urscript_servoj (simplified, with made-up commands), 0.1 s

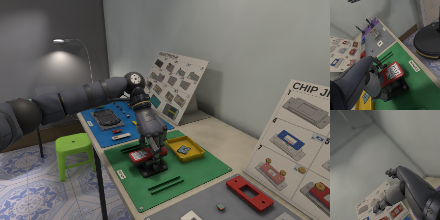R joints 39 45 -41 133 -19 -42 142, 531 -84 284, 52 85 9, 76 -51 41, 96, tips 15 -12 123, 21 106 124, 4 106 125, -13 107 122, -28 104 102. L joints 21 77 -9 76 114 -93 -84, 432 521 39, 4 -1 -100, -25 97 -2, 36, tips 15 -12 114, 15 -83 115, 6 -43 74, -10 -40 65, -21 -38 58. Torso joints 556. Camera 314 -10 406, 28 88 -38, 95 -30 1
right: servoj([0.6734, 0.7775, -0.7071, 2.3291, -0.3283, -0.7377, 2.4803])
right: rq_move(0)
right: set_thumb([0.015, -0.012, 0.123])
right: set_index([0.021, 0.106, 0.124])
right: set_middle([0.004, 0.106, 0.125])
right: set_ring([-0.013, 0.107, 0.122])
right: set_little([-0.028, 0.104, 0.102])
left: servoj([0.3692, 1.3508, -0.1623, 1.3258, 1.9812, -1.6310, -1.4586])
left: rq_move(158)
left: set_thumb([0.015, -0.012, 0.114])
left: set_index([0.015, -0.083, 0.115])
left: set_middle([0.006, -0.043, 0.074])
left: set_ring([-0.010, -0.040, 0.065])
left: set_little([-0.021, -0.038, 0.058])
set_torso([0.556])

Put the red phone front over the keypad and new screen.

left: servoj([0.3756, 1.3506, -0.1626, 1.3245, 1.9821, -1.6371, -1.4551])
left: rq_move(152)
left: set_thumb([0.015, -0.009, 0.115])
left: set_index([0.015, -0.084, 0.115])
left: set_ring([-0.010, -0.040, 0.066])
left: set_little([-0.021, -0.038, 0.059])
